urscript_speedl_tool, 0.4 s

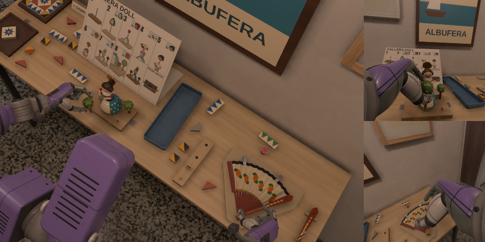R 265 1071 269, -12 71 70, 99 0 16, 35, tips 15 12 125, 15 81 126, 6 44 74, -10 40 66. L -260 1226 686, 74 68 2, -35 40 -85, 22, tips 15 -20 124, 15 -69 125, 7 -44 65, -10 -42 58. Base. Camera 1383, 5 89 45, 100 -6 0

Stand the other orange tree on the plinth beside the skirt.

speedl(in_tool([0.000, 0.000, 0.000, 0.00, 0.00, 0.00]), a=5) # right
rq_move(161) # right
set_thumb([0.000, 0.000, 0.000]) # right
set_index([0.000, 0.000, 0.000]) # right
set_middle([0.000, 0.000, 0.000]) # right
set_ring([0.000, 0.000, 0.000]) # right
speedl(in_tool([-0.098, -0.117, 0.022, -0.07, 0.02, 0.08]), a=5) # left
rq_move(236) # left
set_thumb([0.000, 0.000, 0.000]) # left
set_index([0.000, 0.000, 0.000]) # left
set_middle([0.000, 0.000, 0.000]) # left
set_ring([0.000, 0.000, 0.000]) # left
set_base([0.000, 0.000, 0.000])
